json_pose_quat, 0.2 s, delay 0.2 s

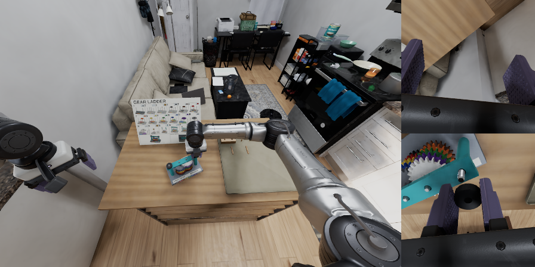R 512 -265 155, 0 0 -100, -51 -86 0, 28. L 585 137 375, 0 0 -100, 0 100 0, 94. Base. Head -40 50. Camera 219 -49 752, 49 -41 -77, -64 -77 0
{"right": {"position": [0.512, -0.265, 0.155], "rotation": [0.002, 0.965, -0.263, 0.001], "gripper": 0.028}, "left": {"position": [0.585, 0.137, 0.375], "rotation": [0.000, 0.000, -1.000, 0.000], "gripper": 0.094}, "base": [0.000, 0.000, 0.000], "head": [-0.697, 0.872]}

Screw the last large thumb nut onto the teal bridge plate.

{"right": {"position": [0.526, -0.268, 0.146], "gripper": 0.000}, "left": {"position": [0.585, 0.137, 0.376]}, "head": [-0.696, 0.872]}
